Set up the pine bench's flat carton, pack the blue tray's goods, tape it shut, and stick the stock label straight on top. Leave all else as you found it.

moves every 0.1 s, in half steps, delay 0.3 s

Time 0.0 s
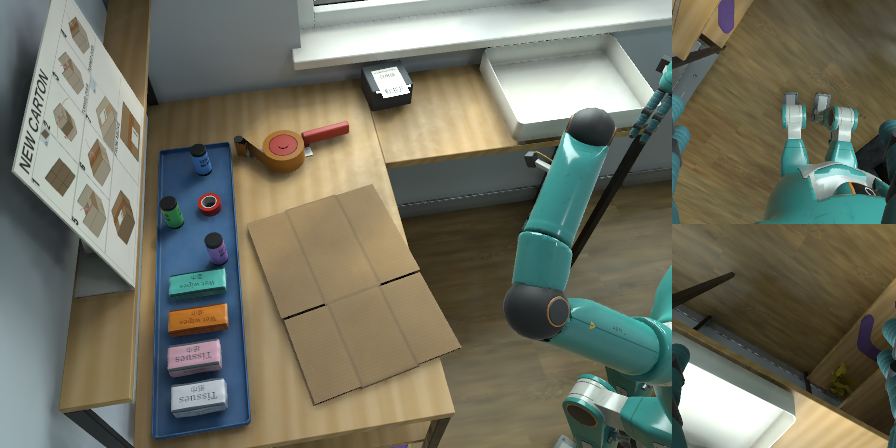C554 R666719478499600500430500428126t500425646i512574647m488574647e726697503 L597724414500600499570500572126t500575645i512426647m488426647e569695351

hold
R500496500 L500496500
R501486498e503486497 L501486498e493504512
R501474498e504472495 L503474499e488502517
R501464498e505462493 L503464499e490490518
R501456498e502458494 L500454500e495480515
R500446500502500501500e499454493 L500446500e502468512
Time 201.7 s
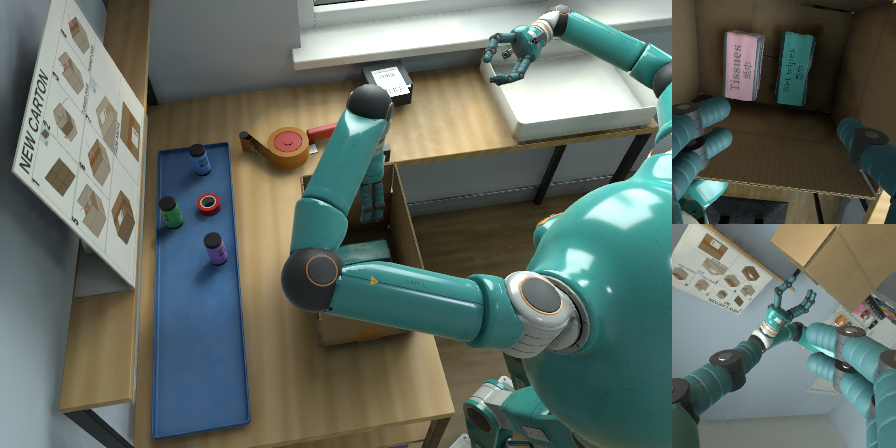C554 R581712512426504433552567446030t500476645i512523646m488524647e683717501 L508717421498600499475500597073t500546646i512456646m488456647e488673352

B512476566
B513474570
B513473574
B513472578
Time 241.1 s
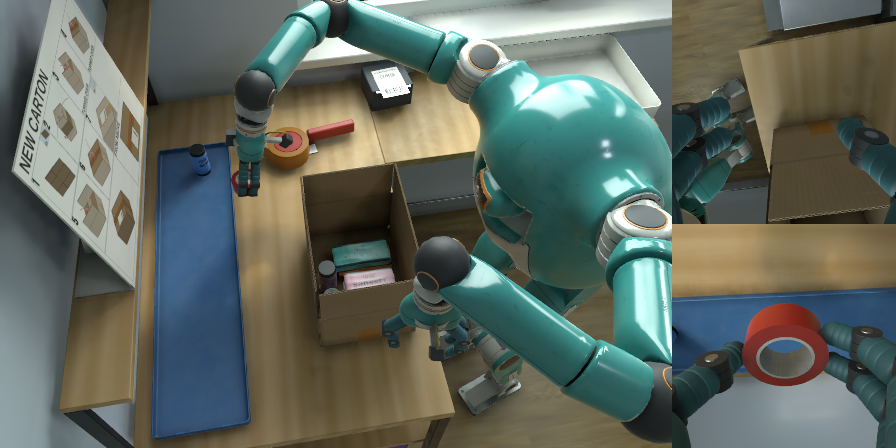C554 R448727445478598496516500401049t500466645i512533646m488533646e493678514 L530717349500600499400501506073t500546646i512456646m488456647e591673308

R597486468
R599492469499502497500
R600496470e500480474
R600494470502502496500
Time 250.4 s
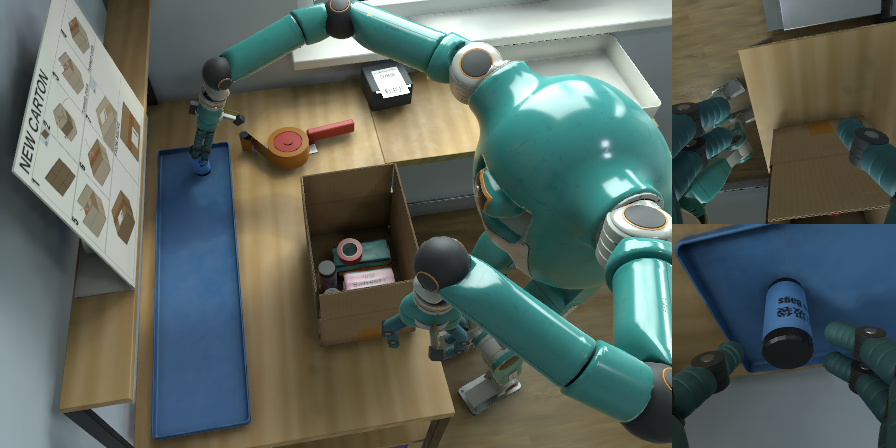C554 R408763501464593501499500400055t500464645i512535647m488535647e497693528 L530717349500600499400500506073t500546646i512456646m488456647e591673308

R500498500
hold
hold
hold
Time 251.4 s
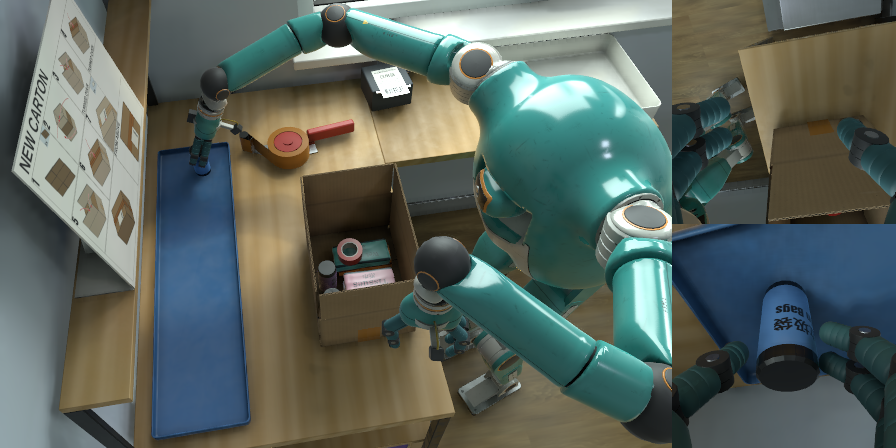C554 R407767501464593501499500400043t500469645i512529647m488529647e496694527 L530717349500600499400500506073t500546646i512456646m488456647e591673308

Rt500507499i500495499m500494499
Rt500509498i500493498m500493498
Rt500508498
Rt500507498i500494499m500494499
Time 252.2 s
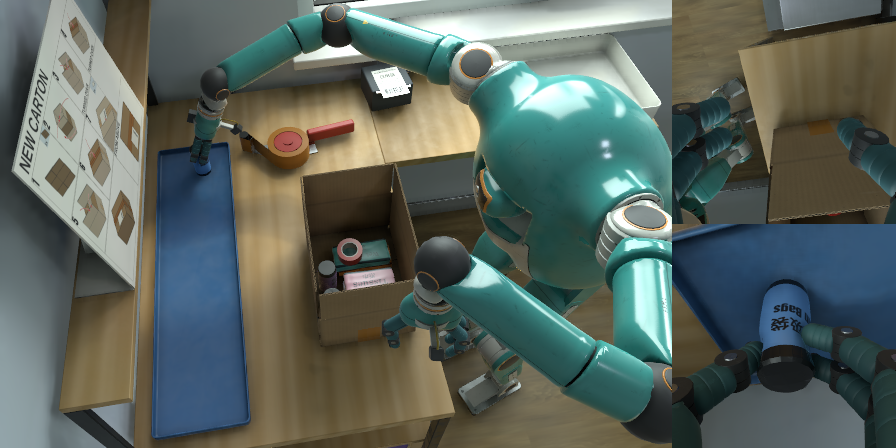C554 R407767501464593501499500400021t500481644i512519645m488519646e496694527 L530717349500600499400500506073t500546646i512456646m488456647e591673308

hold
Ri500499500m500499500
R505478498t500501500
R513438495
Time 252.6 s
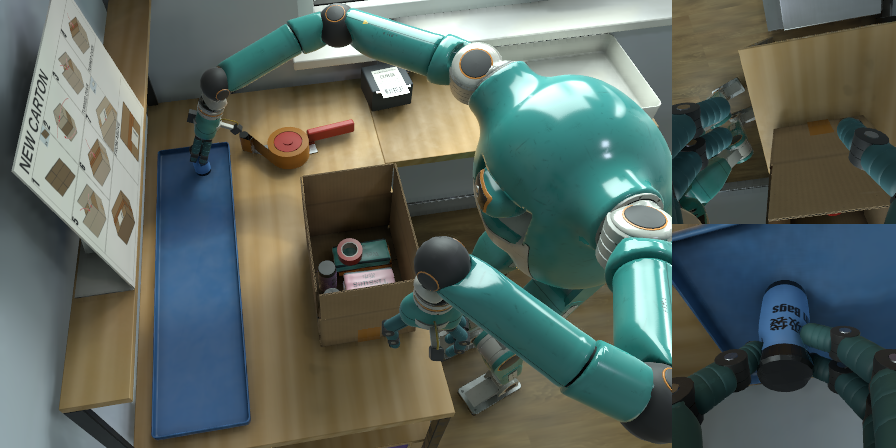C554 R407767501464593501499500400023t500479645i512519646m488519646e496694527 L530717349500600499400500506073t500546646i512456646m488456647e591673308

R528416480i500499500m500499500
R543422457500498500500
R552434442500496500500e515460515
R556440437500496500500i500499500
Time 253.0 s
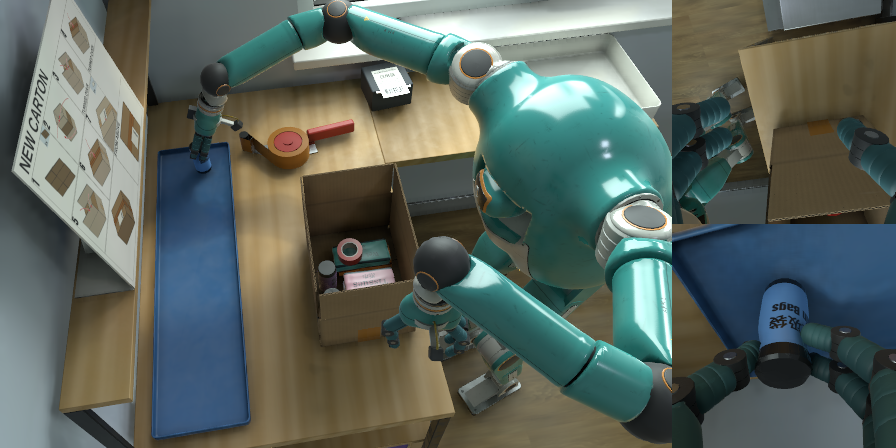C554 R408761501464593501499500400024t500479646i512519646m488520646e497692528 L530717349500600499400501506073t500546646i512456646m488456647e591673308

R557442435501496498500
R557444435501496498500
R555442434498496499500
R555442434498496499500
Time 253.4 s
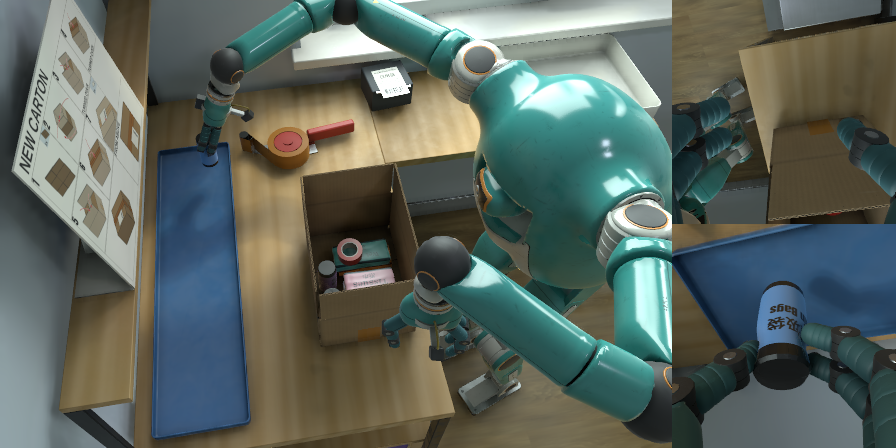C554 R420743488463593500501500400024t500478646i512520647m488520647e501682533 L530717349500600499400500506073t500546646i512456646m488456647e591672308

R555440434501496498500
R557440435501496498500
R557442435500496500500e494474478
R554444436500494500500
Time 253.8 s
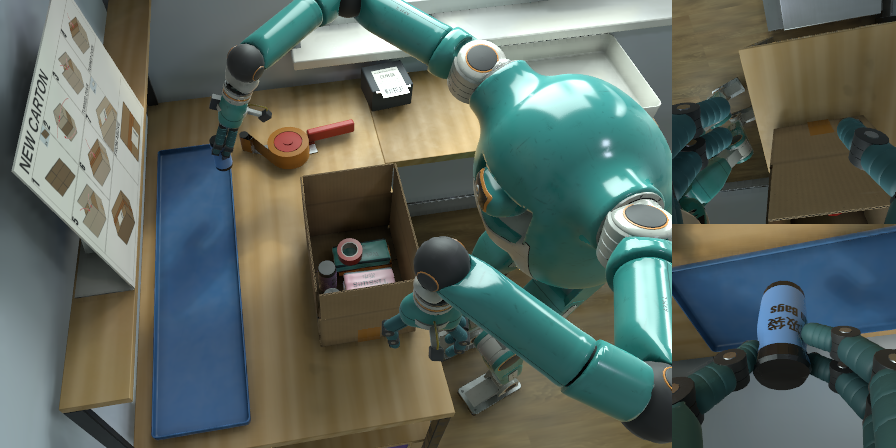C554 R431732475463593498504500400024t500478646i512520647m488520647e502679532 L530717349500600499400501506073t500546646i512456646m488456647e591672308

R555442434
R555442434501496498500
R560446437501496498500
R568454440500496500500
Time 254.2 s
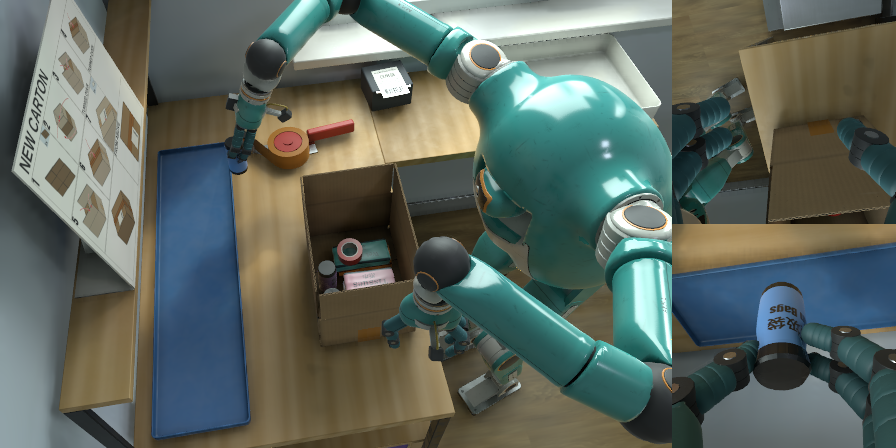C554 R444718459463593497508500400025t500478646i512520647m488520647e499673526 L530717349500600499400500506073t500546646i512456646m488456647e591673308

R577464444e495474467
R585478450500496500500e496476470
R590488454e496480470
R593492457e495480465
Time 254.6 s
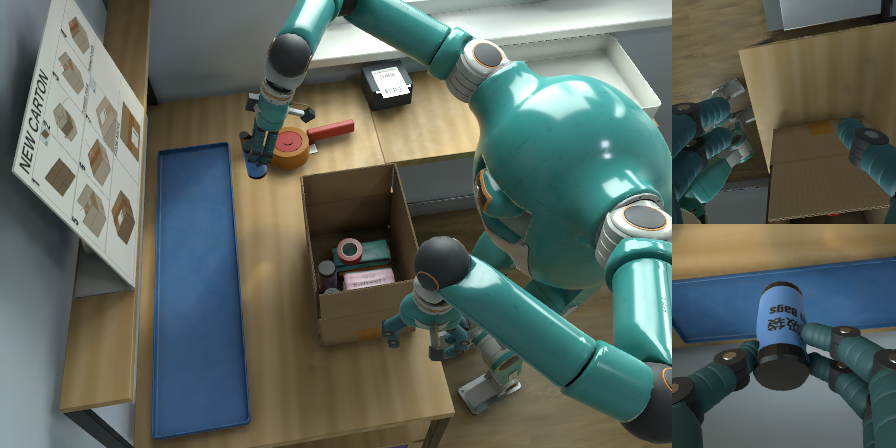C554 R458707445463593496511500401024t500478646i512520647m488520647e497668518 L530717349500600499400500506073t500546646i512456646m488456647e591673308

R592494459501498498500e495480461
R593492457
R573496468501498498500
R535498485
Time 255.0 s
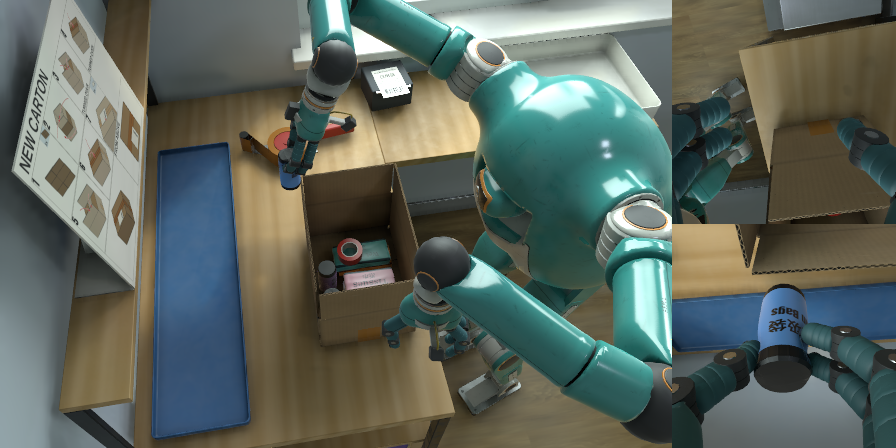C554 R478704435463593496512500401024t500478646i512520647m488520647e496663510 L530717349500600499400501506073t500546646i512456646m488456647e591673308

hold
hold
hold
hold
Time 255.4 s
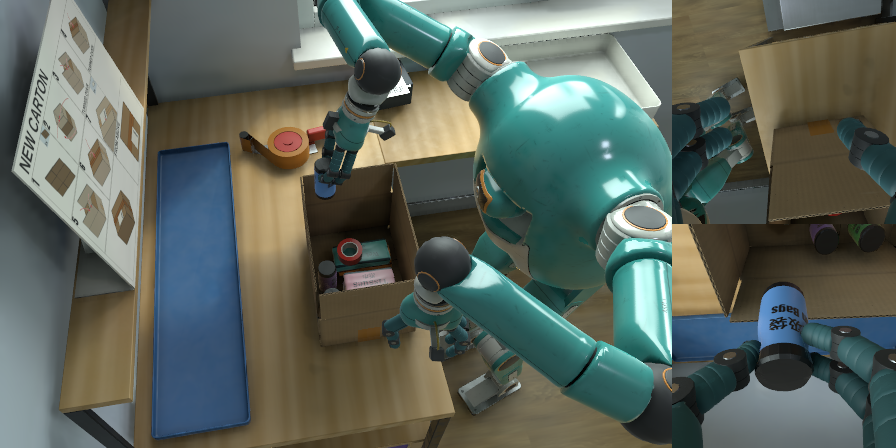C554 R490703430463593496514501401024t500478646i512520647m488520647e496661505 L530717349500600499400500506073t500546646i512456646m488456647e591673308

hold
hold
hold
hold
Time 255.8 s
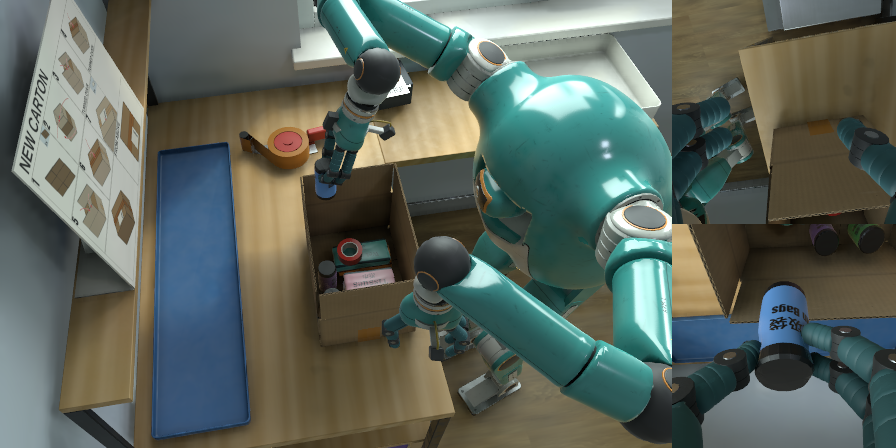C554 R490703430464593496514501401024t500478646i512520647m488520647e496661505 L530717349500600499400500506073t500546646i512456646m488456647e591673308

hold
hold
hold
hold
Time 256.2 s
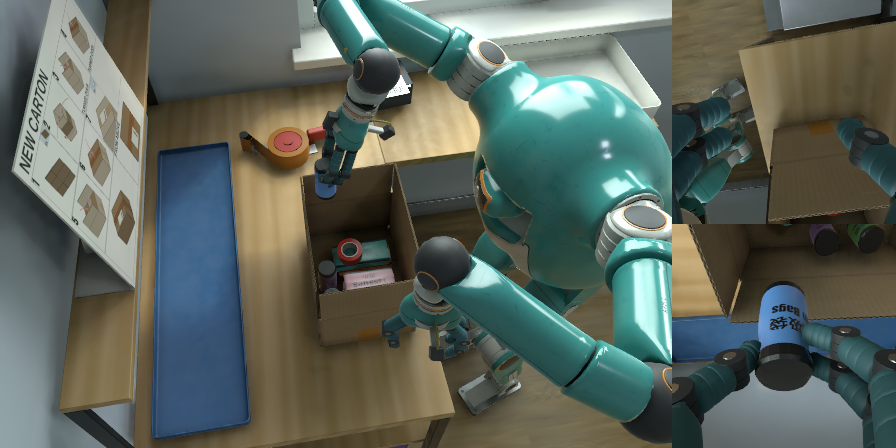C554 R490704430464593496514501401024t500478646i512520647m488520647e496661505 L530717349500600499400500506073t500546646i512456646m488456647e591673308

R498544499
R496588498
R494608498
R494606498498498499500e484544502
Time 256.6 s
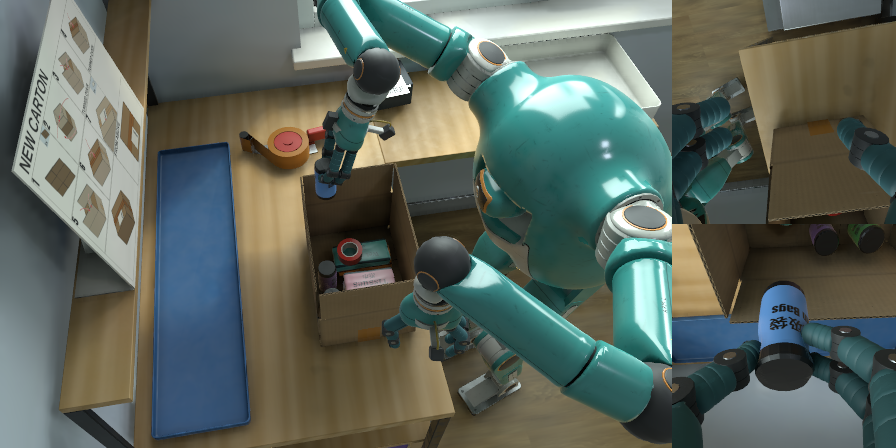C554 R490704430464593496514501401024t500478646i512520647m488520647e496661505 L530717349500600499400500506073t500546646i512456646m488456647e591673308

R496606500e487542501
R497604501
R496606498
R494604498
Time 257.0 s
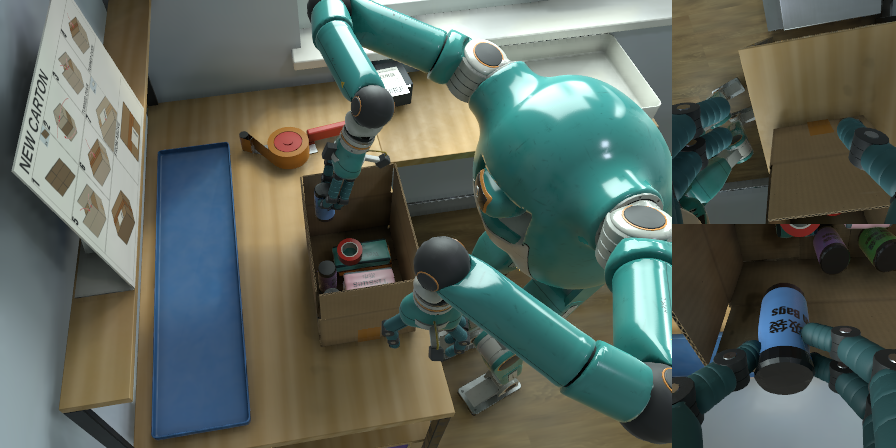C554 R489727429464593495514500401024t500478646i512520647m488520647e491672505 L530717349500600499400500506073t500546646i512456646m488456647e591672308

R496602500
R496594500e491548492
R498574499
R500554500
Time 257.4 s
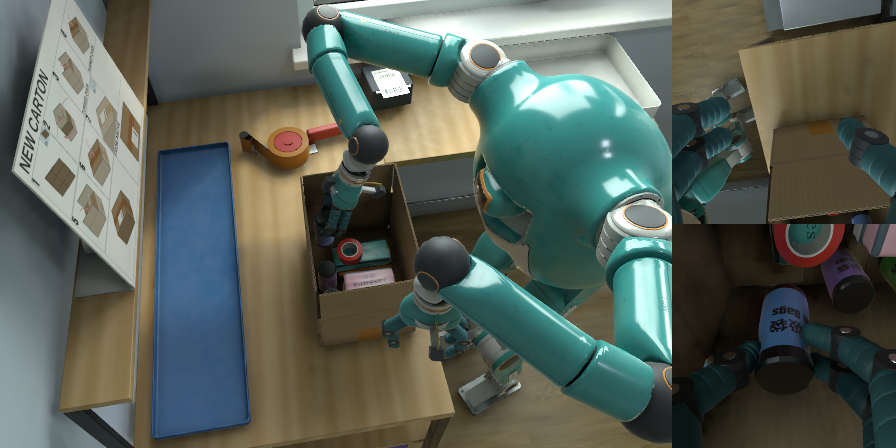C554 R488751429464593495514500401025t500478646i512520647m488520647e488685503 L530717349500600499400500506073t500546646i512456646m488456647e591673308

R500528500
R500510500
hold
hold
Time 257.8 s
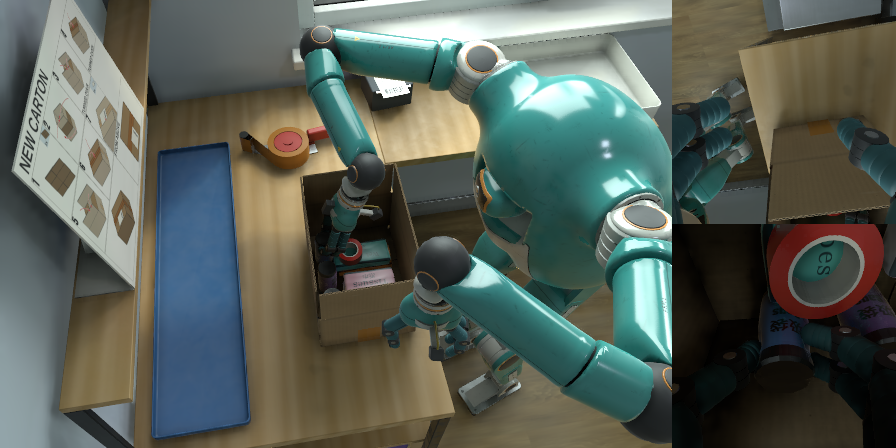C554 R487766429464593495514500401024t500478646i512520647m488520647e487692501 L530717349500600499400500506073t500546646i512456646m488456647e591673308

hold
Rt500501500i500499500
Rt500497500i500503500m500503500
Rt500490500i500510500m500510500
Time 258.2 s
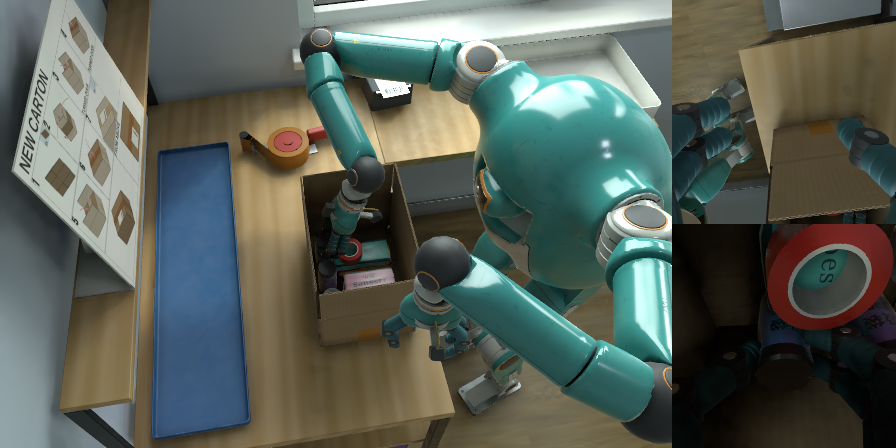C554 R487766429464593495514500401025t500478646i512520647m488520647e487692501 L530717349500600499400500506073t500546646i512456646m488456647e591673308

Rt500486500i500515500m500514500
Rm500512500
hold
hold
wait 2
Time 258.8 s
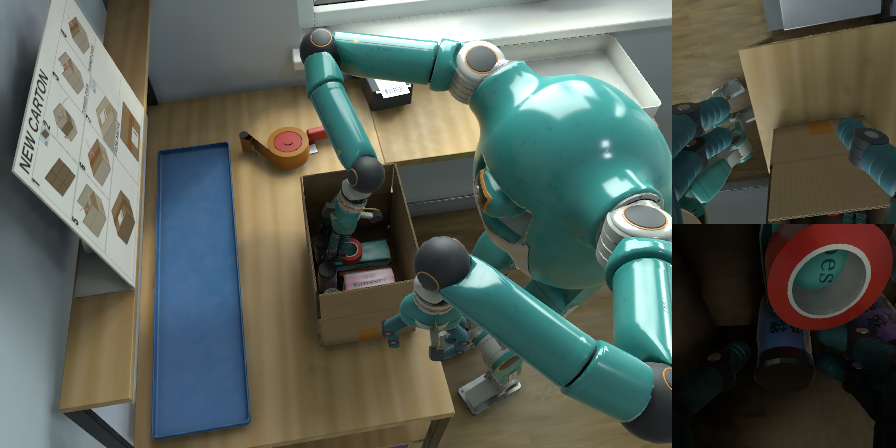C554 R487766429464593495514500401051t500465646i512533647m488533647e487692501 L530717349500600499400500506073t500546646i512456646m488456647e591673308

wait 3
R500494500
R500462500
R500428500
R502412501499500502500
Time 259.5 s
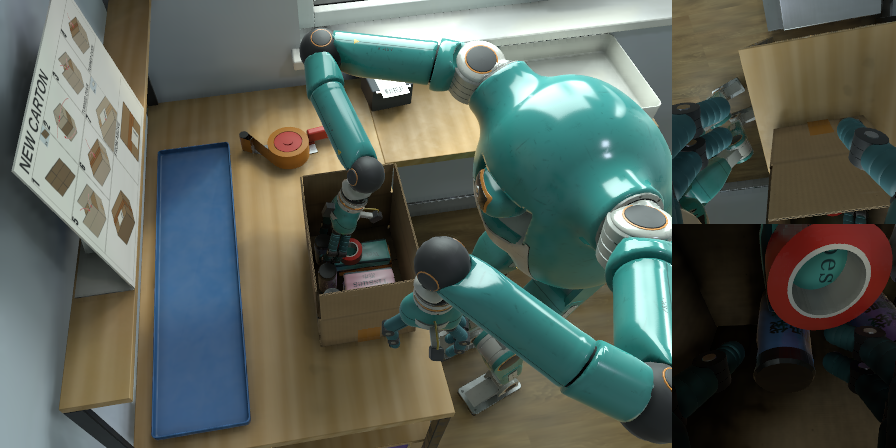C554 R487766429464593495514500401054t500464646i512535647m488535647e487692501 L530717349500600499400500506073t500546646i512456646m488456647e591673308

R504412502e510446511
R504412502
R504412500
R504412500
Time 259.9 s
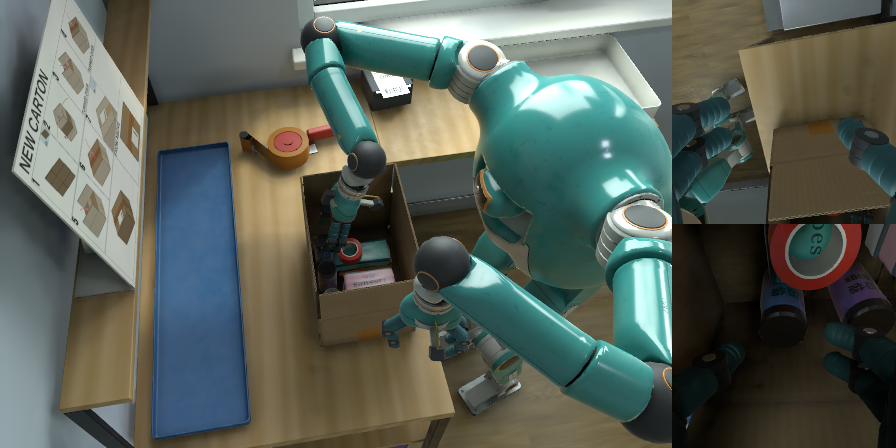C554 R488751429463593494514499401054t500464646i512535647m488535647e489682504 L530717349500600499400500506073t500546646i512456646m488456647e591673308

R504412502
R502412501
R503418499
R503450499e509474500
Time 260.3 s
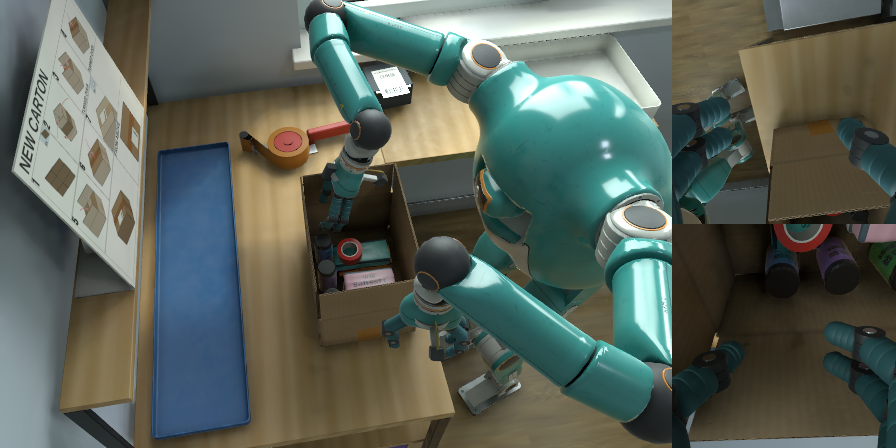C554 R489731429463593494515499401054t500464646i512535647m488535647e492672505 L530717349500600499400500506073t500546646i512456646m488456647e591673308

Re505486498
hold
hold
R500500500
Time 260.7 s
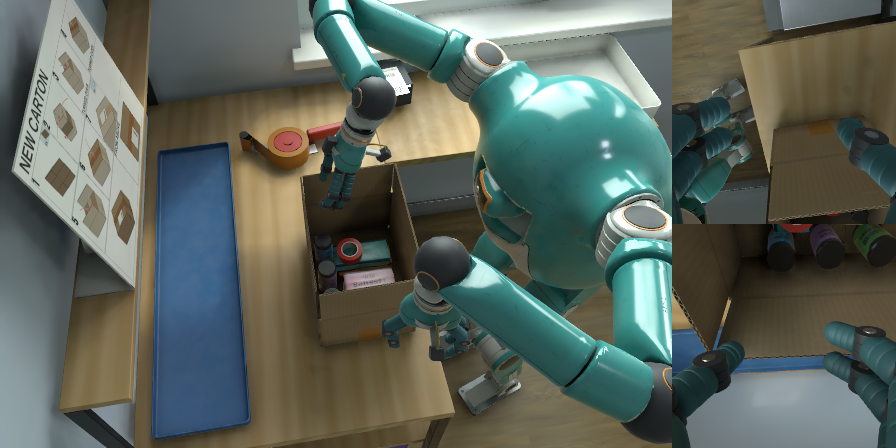C554 R489717430463593494514499401054t500464646i512535647m488535647e494667506 L530717349500600499400500506073t500546646i512456646m488456647e591673308

B499501499
B496504494
B489510484
B482518473
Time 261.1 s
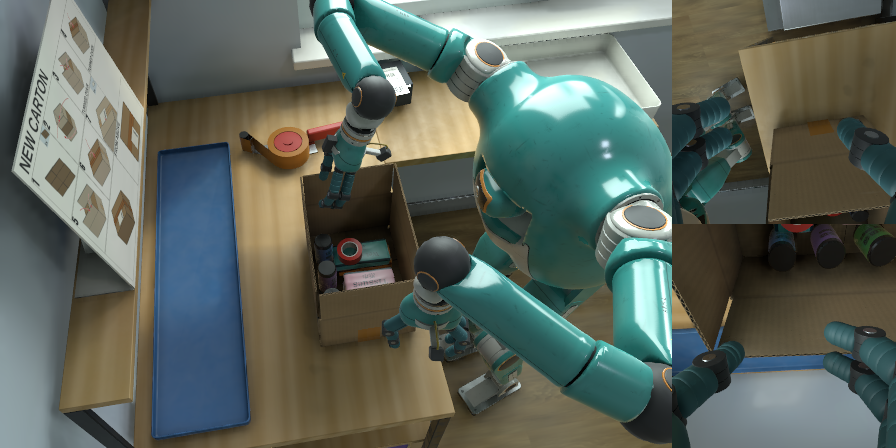C554 R489717430463593494514500401054t500464646i512535647m488535647e494667506 L530717349500600499400501506073t500546646i512456646m488456647e591673308

B475525462
B470530455
B467533451
B466534450
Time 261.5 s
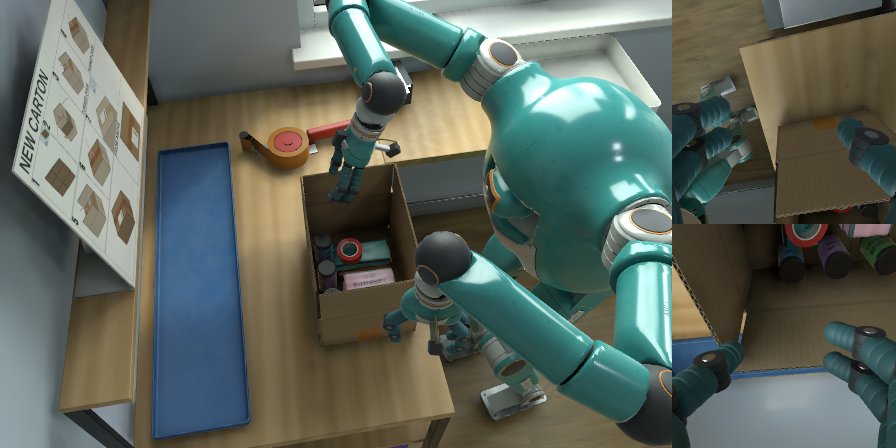C554 R496718434463593496508499400054t500464646i512535647m488535647e502667509 L531717351501600499401501512073t500546646i512456646m488456647e590673307

B467533450
B470531454
B474526460
B480520469
